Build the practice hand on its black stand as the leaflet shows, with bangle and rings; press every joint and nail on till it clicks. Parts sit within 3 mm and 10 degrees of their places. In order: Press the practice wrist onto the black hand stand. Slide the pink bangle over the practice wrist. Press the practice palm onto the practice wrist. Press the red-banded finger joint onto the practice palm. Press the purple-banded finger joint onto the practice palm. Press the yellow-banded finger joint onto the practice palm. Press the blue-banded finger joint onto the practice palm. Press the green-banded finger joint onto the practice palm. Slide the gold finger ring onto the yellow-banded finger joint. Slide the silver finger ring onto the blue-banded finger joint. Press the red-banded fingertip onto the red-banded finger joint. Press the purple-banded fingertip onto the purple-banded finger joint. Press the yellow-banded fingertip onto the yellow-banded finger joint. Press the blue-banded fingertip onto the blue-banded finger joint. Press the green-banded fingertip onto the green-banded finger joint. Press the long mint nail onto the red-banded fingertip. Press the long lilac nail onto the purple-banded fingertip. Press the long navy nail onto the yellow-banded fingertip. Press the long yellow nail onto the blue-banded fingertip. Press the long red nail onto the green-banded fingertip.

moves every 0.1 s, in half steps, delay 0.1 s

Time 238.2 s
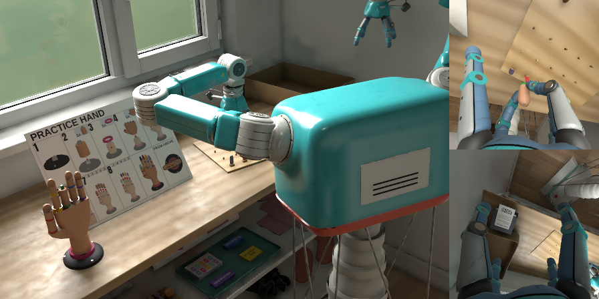C527 R615617662500600500406500465126t500427623i572500623m500572623r428500623e674586624 L495670609499600501476499597012t500513622i585500618m500488622r424500622e442624563

L432466422498496501500
L432466422500496500500
L432464424500496500500
L432464422498494501500
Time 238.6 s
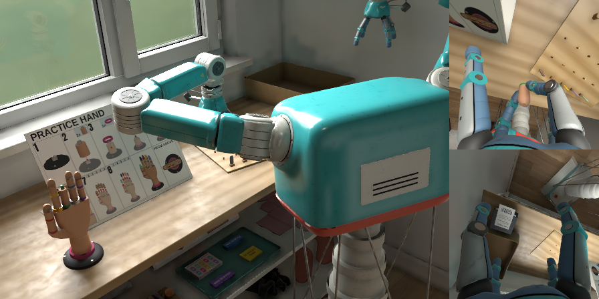C527 R615617662500600500406500465126t500427623i572500623m500572623r428500623e674586624 L479663592499600501473499596012t500513622i585500618m500488622r425500622e433618541

L432466422
L432466422500496500500
L432464422500496500500
L432464424501496502500
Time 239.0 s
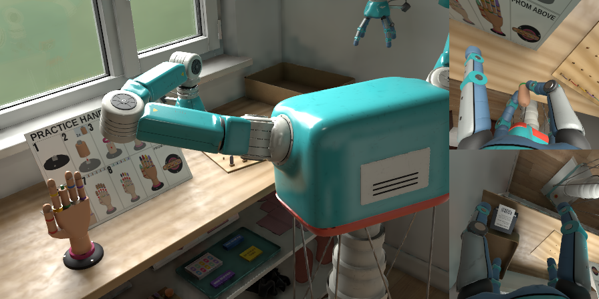C527 R615617662500600500406500465126t500427623i572500623m500572623r428500623e674586624 L464656575499600500470499595012t500513622i585500618m500488622r425500622e434610513

L432466424501494502500
L432466422500494500500e553474402
L432466424498496501500
L432466424500496500500
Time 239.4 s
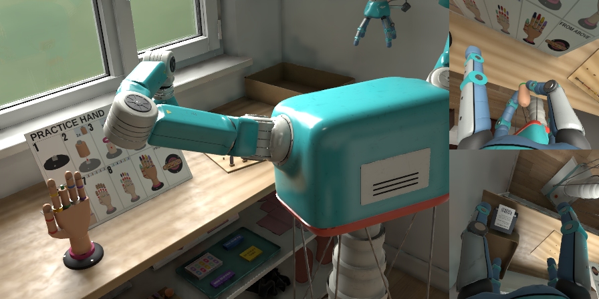C527 R615617662500600500406500465126t500427623i572500623m500572623r428500623e674586624 L449649558499600501466499594012t500513622i585500618m500488622r425500622e444602488

L432466422500494500500
L432464422
L432466422499496502500
L432466424499496502500e530502468
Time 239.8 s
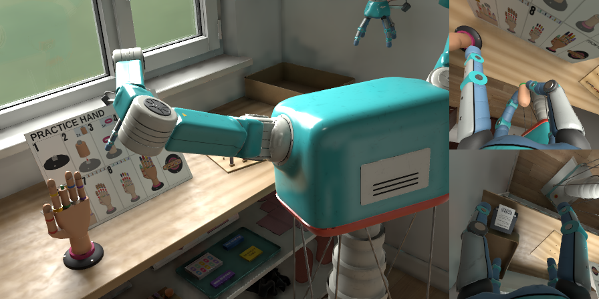C527 R615617662500600500406500465126t500427623i572500623m500572623r428500623e674586624 L433641542499600501463499593012t500513622i585500618m500488622r425500622e455599474

L432466422500496500500e523506477
L432466422500496500500e518502482
L430466422499496502500e510500491
L430466422499496502500
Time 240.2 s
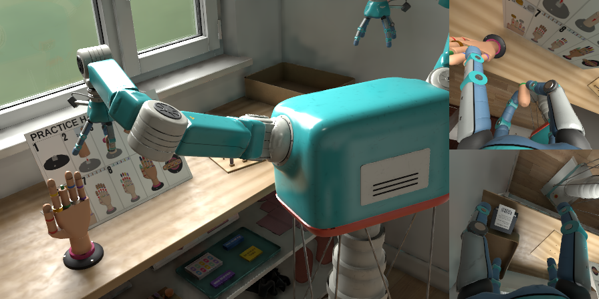C527 R615617662500600500406500465126t500427623i572500623m500572623r428500623e674586624 L418634525498600501460499592012t500513622i585500618m500488622r425500622e461600468

L432470422500496500500
L432474422500496500500
L435484427
L442498435499498502500
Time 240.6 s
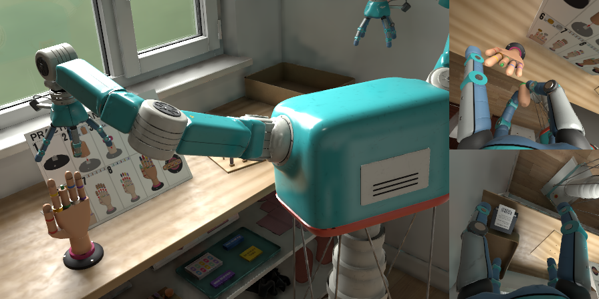C527 R615617662500600500406500465126t500427623i572500623m500572623r428500623e674586624 L403628508498600501457499590012t500513622i585500618m500488622r425500622e461599469

L461520457
L481536478498498501500
L493540491e501514489
L498538499
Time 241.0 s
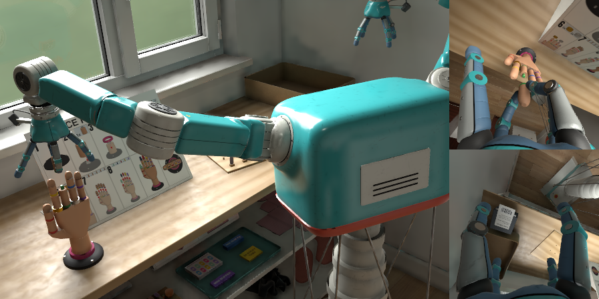C527 R615617662500600500406500465126t500427623i572500623m500572623r428500623e674586624 L396634500498600500456500590012t500513622i585500618m500488622r425500622e459600470

L500530500
L502518499
L502506499
hold
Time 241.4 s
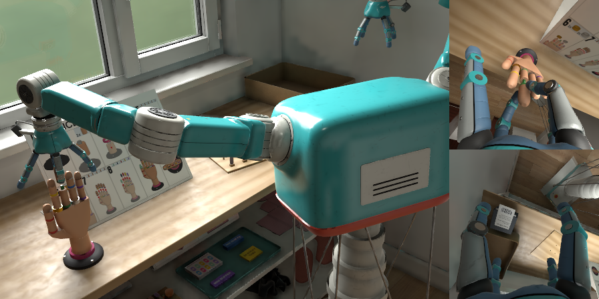C527 R615617662500600500406500465126t500427623i572500623m500572623r428500623e674586624 L396640500498600500456499590012t500513622i585500618m500488622r425500622e460602468

L500498500
L500498500
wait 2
L499502498502500499500
L499506498
L499506498
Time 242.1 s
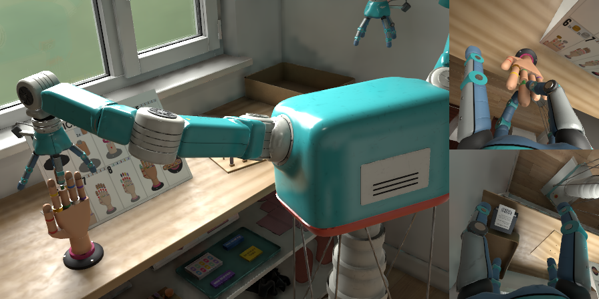C527 R615617662500600500406500465126t500427623i572500623m500572623r428500623e674586624 L395641500498600500456499590012t500513622i585500618m500488622r425500622e460602468

L500504500
L500504500
L500504500
L501504498
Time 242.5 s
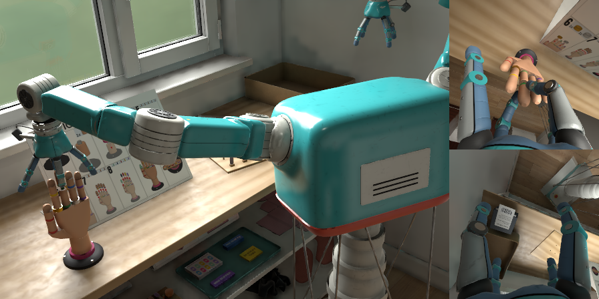C527 R615617662500600500406500465126t500427623i572500623m500572623r428500623e674586624 L395642500498600500456499590012t500513622i585500618m500488622r425500622e460602468

L501506498
L500504500
hold
hold
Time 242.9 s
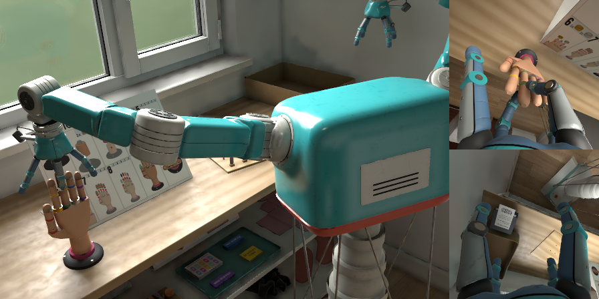C527 R615617662500600500406500465126t500427623i572500623m500572623r428500623e674586624 L395643500498600501456499590012t500513622i585500618m500488622r425500622e460602467

hold
L500506500t500487493
L500510500
L499514498
L499516498
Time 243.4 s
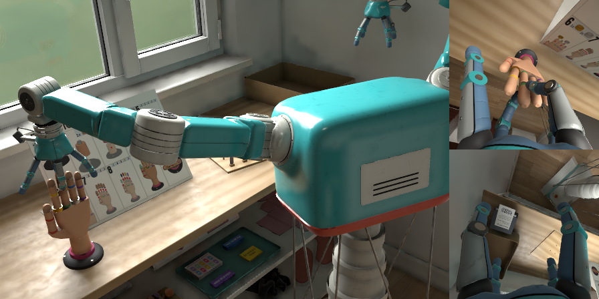C527 R615617662500600500406500465126t500427623i572500623m500572623r428500623e674586624 L395644500498600501456499590011t500513622i585500618m500488622r425500622e460602467

L500518500500500500500
L498520499t500486492m500520488
Lt500485491
L500510500m500521488
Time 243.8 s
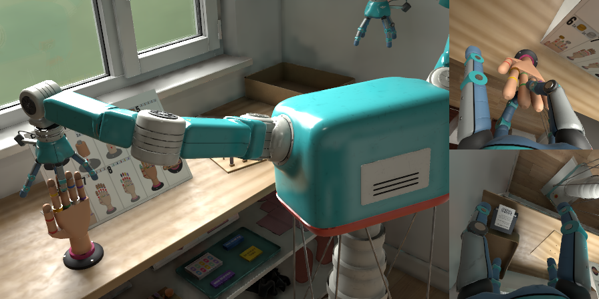C527 R615617662500600500406500465126t500427623i572500623m500572623r428500623e674586624 L395646500498600501456498590011t500513622i585500618m500488622r425500622e461602467

L498502501t500483490m500522487
L499494498t500483489m500523485
Lt500482489m500524485
Lt500483489m500523485
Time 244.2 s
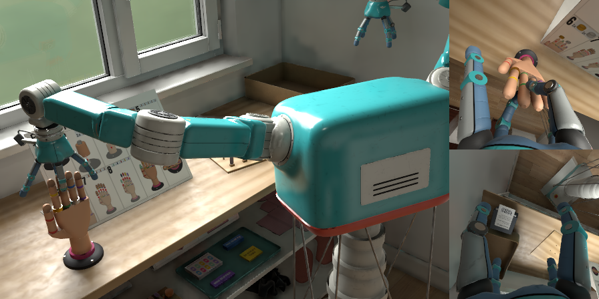C527 R615618662500600500406500465126t500427623i572500623m500572623r428500623e674586624 L395645500498600501456499590011t500513622i585500618m500488622r425500622e461602467

L500496500
hold
Lt500487493m500517490
Lt500496498m500506497
Lt500501500m500499500
Lt500502500m500498500
Lt500503500m500497500
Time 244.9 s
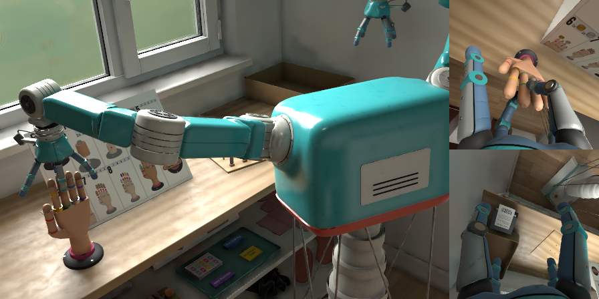C527 R615617662500600500406500465126t500427623i572500623m500572623r428500623e674586624 L395645500498600501456498590014t500514622i585500618m500487622r425500622e460602467

Lt500503500m500497500
hold
Li502500499m500498500r496500498
Lt500502500i506500496m500498500r488500494
